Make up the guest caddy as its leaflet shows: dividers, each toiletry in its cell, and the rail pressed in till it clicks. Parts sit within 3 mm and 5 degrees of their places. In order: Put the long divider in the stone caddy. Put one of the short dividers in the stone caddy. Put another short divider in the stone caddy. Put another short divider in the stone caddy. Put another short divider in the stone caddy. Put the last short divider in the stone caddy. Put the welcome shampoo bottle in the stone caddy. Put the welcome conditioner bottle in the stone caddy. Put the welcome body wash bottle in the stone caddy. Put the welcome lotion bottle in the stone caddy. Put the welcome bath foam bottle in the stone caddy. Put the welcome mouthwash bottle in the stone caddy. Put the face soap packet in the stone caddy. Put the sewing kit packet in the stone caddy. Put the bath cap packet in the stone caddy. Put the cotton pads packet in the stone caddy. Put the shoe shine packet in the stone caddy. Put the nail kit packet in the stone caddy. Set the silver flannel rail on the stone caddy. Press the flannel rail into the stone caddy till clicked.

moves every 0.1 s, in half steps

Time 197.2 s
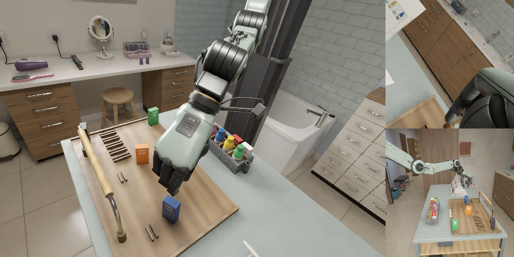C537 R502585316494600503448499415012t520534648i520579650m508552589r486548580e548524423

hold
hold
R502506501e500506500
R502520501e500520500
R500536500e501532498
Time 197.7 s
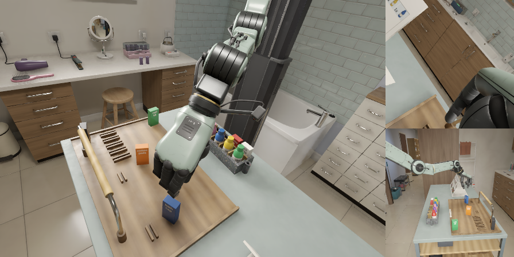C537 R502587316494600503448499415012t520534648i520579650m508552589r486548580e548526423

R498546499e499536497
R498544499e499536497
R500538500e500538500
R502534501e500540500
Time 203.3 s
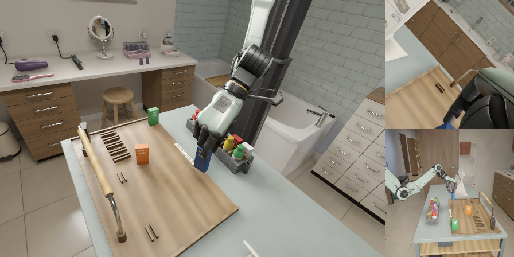C537 R523590351491600501433495426008t520537648i522573650m508554576r486552568e565568453

R549466591504520500500
R549468591505518498500
R548470592505518498500
R549470591505516498500
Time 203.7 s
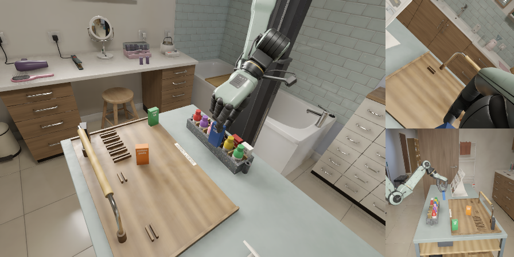C537 R534583372491600503423495436008t520537648i522573650m508554576r486552568e571573464

R551472590508512497500
R550484578506508496500
R545498565506506496500
R534524546506504496500
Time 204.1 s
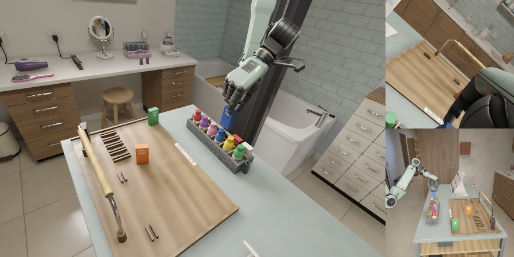C537 R545579389494600506419498441008t520537648i522573650m508554576r486552568e575577474

R525548527503504497500
R516556514
R506550505
R502530501t502510497i501492498
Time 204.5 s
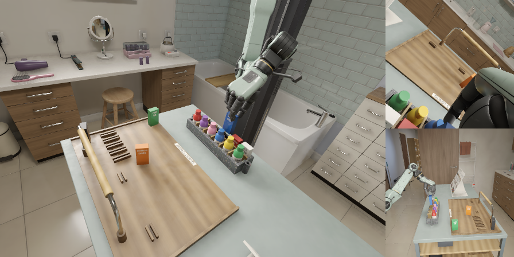C537 R549590393495600508418500443008t520537648i522573650m508554576r486552568e576578483

R500510500
hold
hold
R498502505493500497500
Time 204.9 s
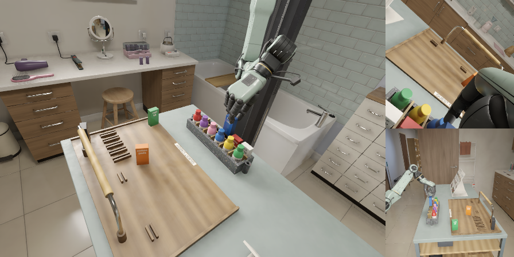C537 R549591393495600508418500443007t520538648i521574650m508554576r486552568e576579483

R494506513484502491500
R493506516481502489500
R493506515482500492500
R495510511485500493500
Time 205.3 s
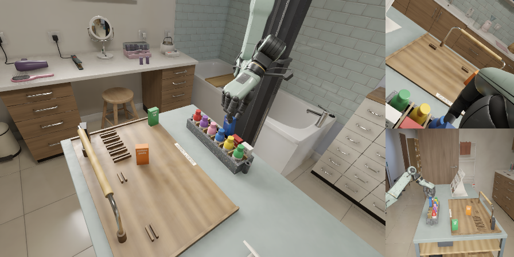C537 R547592396502600495418498443007t520538648i521574650m508554576r486552568e576580493

R495512506491500496500
R491508505
R490504507
R495506502504502502500
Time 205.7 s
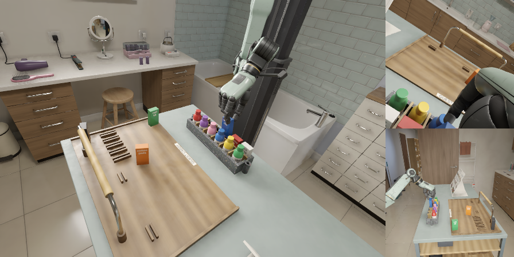C537 R546594397504600491418498443007t520538648i521574650m508554576r486552568e577580498

R502514492510502507500
R514524480520500514500
R521534474525500518500t501508498i501490497
R516542483517500512500
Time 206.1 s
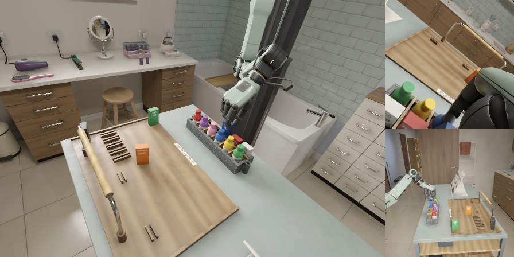C537 R548600394495600504417498444007t520538648i521574650m508554576r486552568e576579490

R509544495
R503532503
R500516504
R500508500
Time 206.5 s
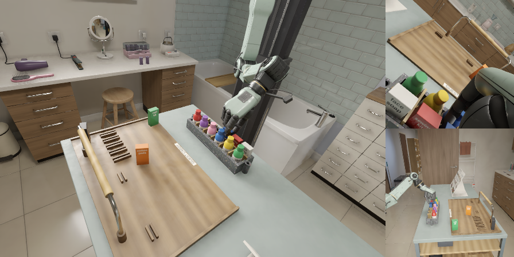C537 R549607394493600506417498444007t520538648i521574650m508554576r486552568e577580492

hold
hold
hold
Rt500506498i501493498
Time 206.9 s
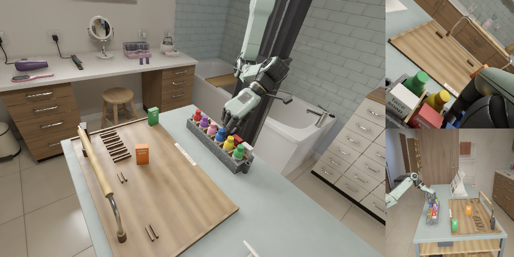C537 R549607393493600506417498444007t520538648i521574650m508554576r486552568e577580492

Rt500502499i500498499
Rt501500500i500501500
R500500500t501500500
Rt500499500i500501500
